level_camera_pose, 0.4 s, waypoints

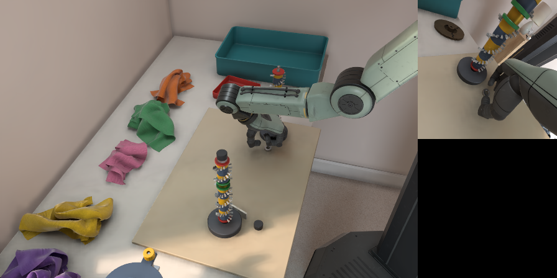R 142 929 965, 0 100 0, 98 0 18, 19, tips 22 30 129, 23 83 131, 8 53 89, -13 48 79. Camera 960, -3 68 73, 100 5 0
R536732491500600500598500518019t500500500i500500500m500500500r500500500

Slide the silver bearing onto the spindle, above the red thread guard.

R538739490500600500598500519018r500500499
